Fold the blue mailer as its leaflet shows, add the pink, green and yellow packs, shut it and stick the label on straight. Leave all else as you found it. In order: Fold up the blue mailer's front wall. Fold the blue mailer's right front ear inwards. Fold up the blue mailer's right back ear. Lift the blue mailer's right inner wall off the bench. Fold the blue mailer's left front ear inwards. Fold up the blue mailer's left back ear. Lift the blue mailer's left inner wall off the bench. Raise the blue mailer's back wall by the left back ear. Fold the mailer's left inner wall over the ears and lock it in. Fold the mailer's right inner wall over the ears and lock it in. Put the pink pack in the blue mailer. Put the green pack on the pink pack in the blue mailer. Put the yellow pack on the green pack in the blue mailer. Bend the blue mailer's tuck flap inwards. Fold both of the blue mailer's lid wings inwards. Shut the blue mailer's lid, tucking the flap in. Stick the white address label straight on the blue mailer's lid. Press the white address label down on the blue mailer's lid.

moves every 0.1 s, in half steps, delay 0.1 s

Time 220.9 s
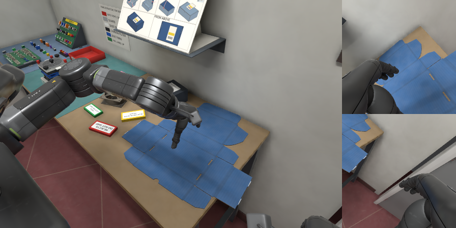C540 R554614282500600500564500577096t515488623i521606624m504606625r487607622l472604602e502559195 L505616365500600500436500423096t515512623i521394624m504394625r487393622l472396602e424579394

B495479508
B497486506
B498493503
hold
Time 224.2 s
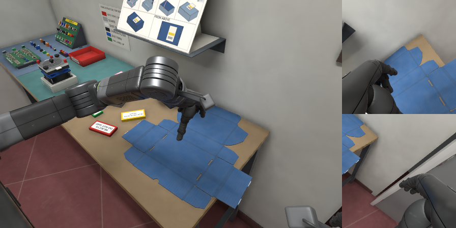C540 R559599279500600500562500578096t515488623i521606624m504606625r487607622l472604602e515553187 L508601361500600500438500422071t515512623i516396624m506456577r490460572l479463569e431588377

Ll501500497
Rm500497500 Lr500500499l501500498
Ri498500500m500480498r500487501l500497502 Ll501500498
Ri496500500m501453483r500460494l502476507
Ri495500500m502444459r502439468l506444494 Ll500499499
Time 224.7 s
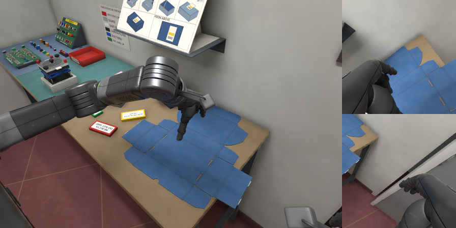C540 R559599279500600500562500578096t515488623i521606624m504601625r487604622l472604603e515553187 L508601361500600500438500422072t515512623i516394624m506457575r490460566l479462561e431587377

Rm502459454r503448451l507438465
Ri498500500m502483466r502474452l505460454
Rr501495473l502489463
Rr500500490l500500487
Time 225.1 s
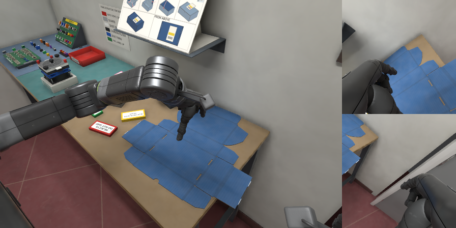C540 R559599279500600500562500578071t515488623i516604624m506544579r490540577l479538576e515553187 L508601361500600500438500422072t515512623i516394624m506457575r490460566l479461560e431587377

Rl501500497
Rr500500499l501500498
Rl501500498 L496502504498504502500
L495506507499510506500e500510498
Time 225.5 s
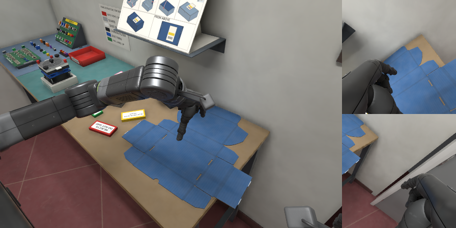C540 R559599279500600500562500578072t515488623i516605624m507543575r490540567l479538561e515553187 L508601361499600500438500422072t515512623i516394624m506457575r490460566l479461560e431587377

Rl500501499 L493512511497516510500
L493518513495524513500
L492524519494530517500e490520503
L491528523492538517500e490526503
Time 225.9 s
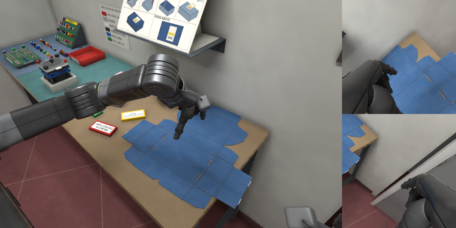C540 R559599279500600501562500578072t515488623i516605624m507543575r490540566l479539560e515553187 L507604363492600498429493430072t515512623i516394624m506457575r490460566l479461560e430589378

L489532525490544517500e488530503
L487536528490548515500e485530506
L486538532489552513500e482532504
R498496500 L484540536491556511500e480534504
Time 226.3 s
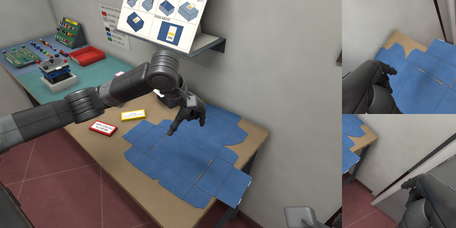C540 R559599279500600500562500578072t515488623i516605624m507543575r490540566l479539560e515553187 L505611368480598496413480455072t515512623i516394624m506457575r490460566l479461560e427595379

L484542538491560507500e478534505
L484544538490560501500e476536505
L485544540490558497500e474536505
L485546542491558491500e474536503
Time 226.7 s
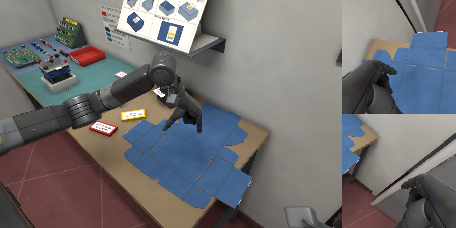C540 R559599279500600500562500578072t515488623i516605624m507543575r490540566l479539560e515553187 L502619375475597498404475493072t515512623i516394624m506457575r490460566l479461560e423602380

L485546542492556487500e474534503
L485544542494552485500e474532501
L487542540496546482500e476530501
L486540538498540480500e476528501
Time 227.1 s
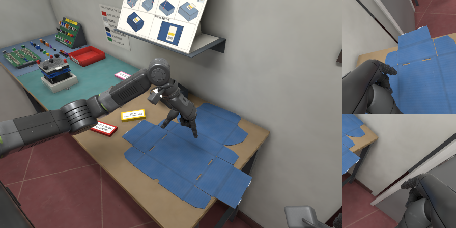C540 R559599279500600500562500578072t515488623i516605624m507543575r490540566l479539560e515553187 L500627382481598501405482525072t515512623i516394624m506457575r490460566l479461560e418608381

L488534536500534480500e478524501
L490530531502530482500e482520498
L491526525502524484500
L492520519502518486500
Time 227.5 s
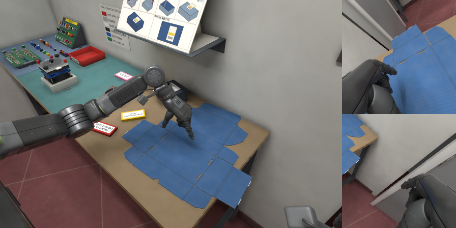C540 R559599279500600500562500578072t515488623i516605624m507543575r490540566l479539560e515553187 L498635390496600504413495549072t515512623i516394624m506457575r490460566l479461560e413613381

L494514515501514490500
L495506511501508494500
hold
L496500500500500498500
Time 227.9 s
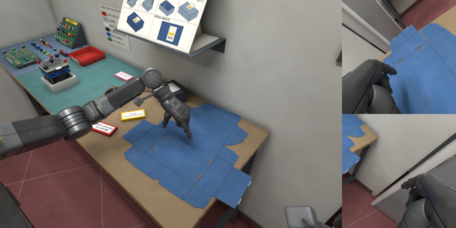C540 R559599279500600500562500578072t515488623i516605624m507543575r490540566l479539560e515553187 L498638392503600505417500556072t515512623i516394624m506457575r490460566l479461560e411615381

L498498500
hold
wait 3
L496496500
hold
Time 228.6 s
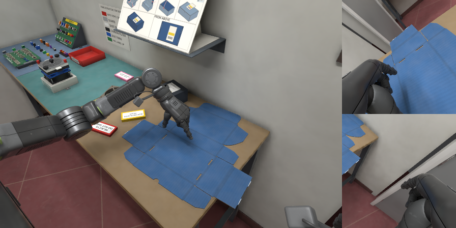C540 R559599279500600500562500578072t515488623i516605624m507543575r490540566l479539560e515553187 L498638392503600504417500556072t515512623i516394624m506457575r490460566l479461560e411615381

hold
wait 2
R498500500498500500500
R496506502
R497518506496500502500e515516506
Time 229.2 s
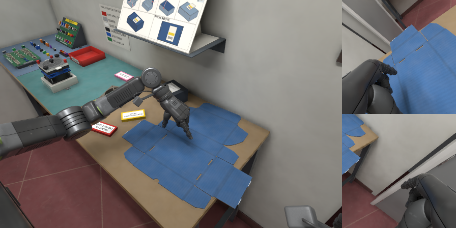C540 R559599279500600500562500578072t515488623i516605624m507543575r490540566l479539560e515553187 L498638392503600504417500556072t515512623i516394624m506457575r490460566l479461560e411615381

R495530511495498505500e523528509
R494542515495498505500e530538515
R492550519493498505500e534542518
R489560525491496505500e541552525
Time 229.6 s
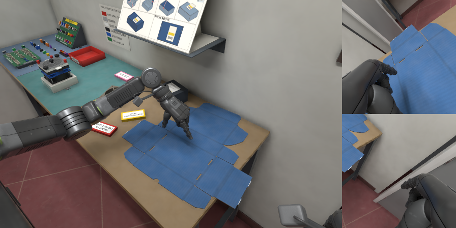C540 R558606281497600497561504579072t515488623i516605624m507543575r490540566l479539560e519557189 L498638392503600504417500556072t515512623i516394624m506457575r490460566l479461560e411615381

R486568532489496505500e546560533
R480578537489496505500e547570539
R475580543488496503500
R468582550488494501500
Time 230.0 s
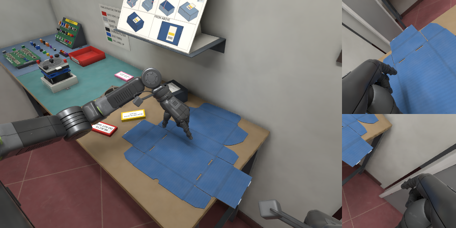C540 R556618286494599490559512580072t515488623i516605624m507543575r490540566l479539560e527569194 L498638392503600504417500556072t515512623i516394624m506457575r490460566l479461560e411615381

R462582557488494499500
R455582564490494499500 L496498498
R448576571492496497500e531594577
R440570575495496495500
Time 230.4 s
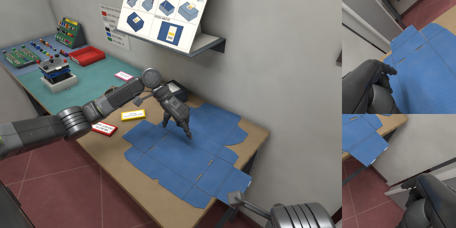C540 R548636298493598482556519581072t515488623i516605624m507543575r490540566l479539560e536586206 L498638392503600504417500556072t515512623i516394624m506457575r490460566l479461560e411615381

R433562582497496492500
R425554585499496492500
R418542588503496492500
R411532587507498489500e488586602
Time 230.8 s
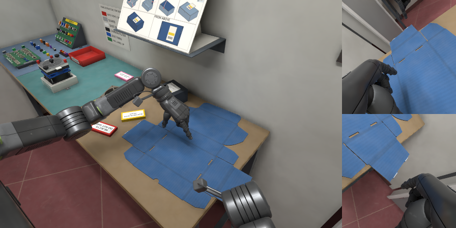C540 R536648314498598480555518582072t515488623i516605624m507543575r490540566l479539560e539604224 L498638392503600504417500556072t515512623i516394624m506457575r490460566l479461560e410615381

R409522585511500489500e478582603
R407510581513502490500e470576602
R406500577515502492500e463564599
R406492571515502492500e459556593
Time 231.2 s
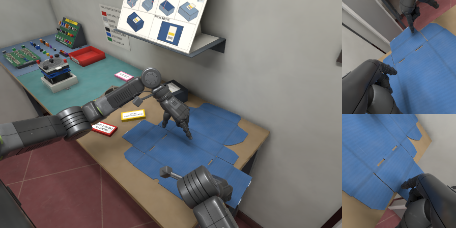C540 R518652330505599487556509583072t515488623i516605624m507543575r490540566l479539560e535619244 L498638392503600504417500556072t515512623i516394624m506457575r490460566l479461560e410615381

R409484563517504494500e456548588
R410478557520504496500e453542582
R419474548518506496500e456536572
R426472541518506498500e455528566
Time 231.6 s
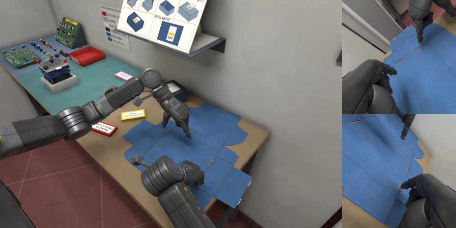C540 R501650343508600498558497582072t515488623i516605624m507543575r490540566l479539560e527629261 L498638392503600504417500556072t515512623i516394624m506457575r490460566l479461560e411615381

R435474532516504498500e460522555
R446476524514504500500e465516542
R458480517510504501500
R467482512508504501500
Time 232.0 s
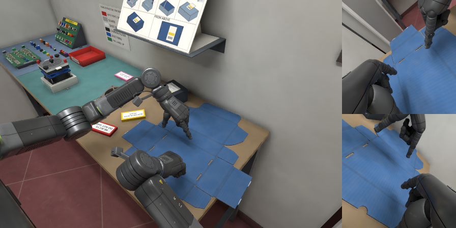C540 R489645349509599508561489579072t515488623i516605624m507543575r490540566l479539560e519634272 L497638392503600504417500556072t515512623i516394624m506457575r490460566l479461560e411615381

R479490507
R488494503
R498496500502500500500
hold
